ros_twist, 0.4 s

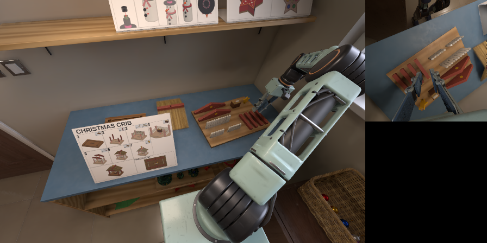R 444 -430 177, 9 25 -97, 19 95 26, 26. Base. Head -14 51. Camera -6 117 769, 61 -15 -78, -24 -97 0

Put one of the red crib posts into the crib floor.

twist: {linear: {x: 0.035, y: -0.223, z: -0.139}, angular: {x: -0.51, y: -0.55, z: 0.51}}
gripper: {position: 0.026}
cmd_vel: {linear: {x: 0.000, y: 0.000}, angular: {z: 0.000}}
head: {pan: 0.00, tilt: 0.00}
